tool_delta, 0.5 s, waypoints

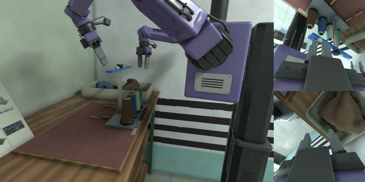R 45 105 1140, 0 100 0, -69 0 73, 50. L -133 51 723, 44 89 15, -31 -1 95, 16. Base. Camera 341, 1 23 97, 100 -3 0

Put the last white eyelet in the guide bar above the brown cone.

R500501500500500499500 L487488505501499500493 B500500500
